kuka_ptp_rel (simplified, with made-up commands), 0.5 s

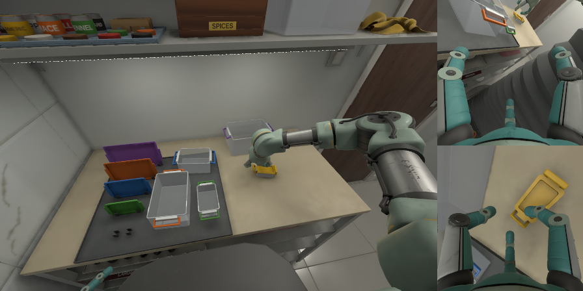R joints 90 42 -116 101 75 -75 -74, 585 -276 78, 44 -17 -88, -88 13 -46, 57, tips 0 -36 147, 31 18 147, -32 18 147. L joints -58 26 31 138 -90 67 -118, 182 218 112, 52 -79 -32, -9 -43 90, 142, tips 0 82 147, 71 -41 147, -71 -41 147. Torso joints 456. Base. Camera 106 -14 639, 73 -12 -67, -17 -99 0

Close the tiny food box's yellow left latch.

R: PTP_REL {A1 0.85, A2 -11.35, A3 -6.12, A4 -7.52, A5 9.03, A6 -12.76, A7 6.09}
L: PTP_REL {A1 -0.07, A2 -0.07, A3 -0.02, A4 0.00, A5 0.01, A6 0.00, A7 -0.14}
